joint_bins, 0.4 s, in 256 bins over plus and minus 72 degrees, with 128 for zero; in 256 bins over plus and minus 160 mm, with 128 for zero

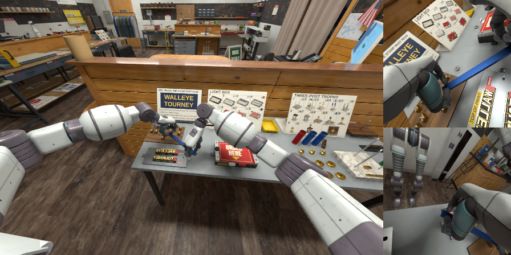R joints 66 19 -63 85 93 -95 -82, 581 58 88, 0 0 -100, -78 63 0, 5, tips 24 39 134, 27 73 136, 9 55 79. L joints 73 55 -78 97 70 -45 5, 717 228 86, 0 0 -100, -78 62 0, 5, tips 24 -39 134, 27 -73 136, 9 -56 79. Torso joints 552. Base. Head 7 42. Camera 134 11 688, 74 9 -67, 12 -99 0

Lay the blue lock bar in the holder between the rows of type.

137 117 117 114 133 116 100 0 128 128 128 128 128 128 128 128 128 118 145 132 150 94 122 182 0 128 128 128 128 128 128 128 128 128 127 128 128 128 128 128
